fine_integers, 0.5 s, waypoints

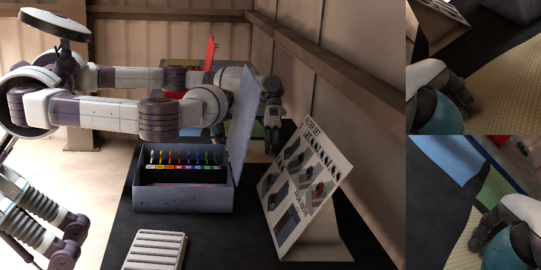R 745 88 872, 18 0 -98, -1 100 0, 41, tips 21 27 153, 29 88 155, 6 89 155. L 939 75 870, -1 0 -100, 2 100 0, 42, tips 21 -27 153, 30 -89 154, 6 -89 154. Base. Camera 593 -1654 1535, 4 94 -34, 100 -3 3
74477,8848,87236,-157,29564,22,4103,2142,2700,15318,2937,8808,15460,559,8876,15478,93851,7516,87043,-291,-31361,71,4189,2110,-2656,15316,2993,-8872,15424,596,-8897,15433,0,0,0

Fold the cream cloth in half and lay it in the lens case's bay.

74632,8807,86876,-148,29557,-86,808,2278,5145,14730,2969,7299,15120,562,7897,15204,93838,7605,86548,-279,-31324,45,0,2392,-5936,14475,2987,-6714,14952,588,-7723,15161,4,1,0
